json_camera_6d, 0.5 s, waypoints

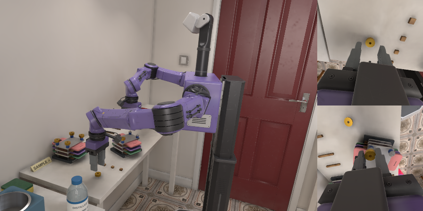R -149 98 1236, -6 96 27, 92 16 -35, 25. L -255 250 961, -6 96 27, 37 -23 90, 40. Base. Camera 566, 6 -96 -27
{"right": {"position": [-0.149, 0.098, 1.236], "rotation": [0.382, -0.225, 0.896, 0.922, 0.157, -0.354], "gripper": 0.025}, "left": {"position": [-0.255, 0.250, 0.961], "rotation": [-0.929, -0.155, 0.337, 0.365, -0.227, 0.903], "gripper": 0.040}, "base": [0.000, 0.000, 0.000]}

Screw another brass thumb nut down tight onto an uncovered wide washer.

{"right": {"position": [-0.153, 0.112, 1.231], "rotation": [0.384, -0.223, 0.896, 0.921, 0.158, -0.356], "gripper": 0.020}, "left": {"position": [-0.255, 0.250, 0.961], "rotation": [-0.929, -0.156, 0.337, 0.365, -0.227, 0.903], "gripper": 0.040}, "base": [0.000, 0.000, 0.000]}
